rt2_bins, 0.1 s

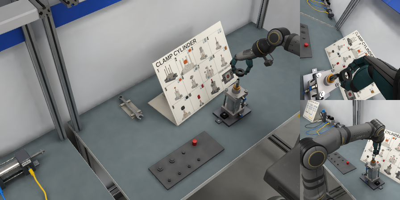R 464 69 237, 1 0 -100, 87 49 0, 27, tips 12 19 104, 21 60 105, 5 59 105. Base. Camera -191 990 1220, 56 -40 -72, -61 -79 -3

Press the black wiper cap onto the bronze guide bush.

0 128 128 127 128 128 128 215 128 128 128 128 128 128 128 128 128 128 128 128
